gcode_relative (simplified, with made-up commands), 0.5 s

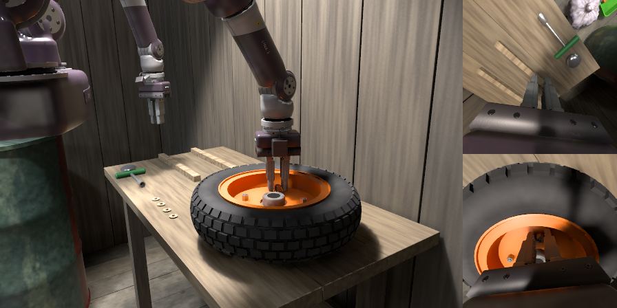R 523 -53 94, -1 -1 -100, 93 -37 0, 20. L 359 452 187, 0 0 -100, -67 74 0, 13. Base. Camera 142 -721 380, 36 89 -27, 92 -39 -4

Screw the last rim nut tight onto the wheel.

T1 G91 G1 X-0.3 Y-0.8 Z-0.4 A0.7 B0.5 C62.7 S20.2
